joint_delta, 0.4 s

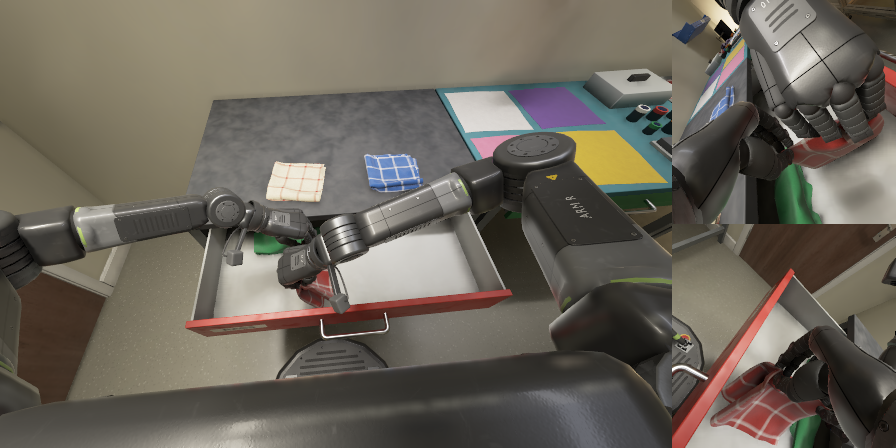R joints 78 21 -112 116 50 -41 18, 287 56 834, 11 -5 -99, -1 100 -5, 1, tips 16 40 124, 21 57 125, 5 56 125, -12 51 122, -27 53 109. L joints 71 44 -100 104 99 -30 -46, 387 55 837, 7 -15 -99, -1 99 -15, 0, tips 15 -42 122, 21 -57 125, 4 -57 124, -12 -52 122, -27 -55 110. Torso joints 333. Base. Head -5 56. Camera 70 -5 1411, 54 -5 -84, -9 -100 0

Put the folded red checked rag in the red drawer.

R475410504421507471510499t500503499i500497499m500499500r500500500l500501500 L418556562468611485315499t501492497i500507498m500502499r500500500l500500500 B500500500 E501500
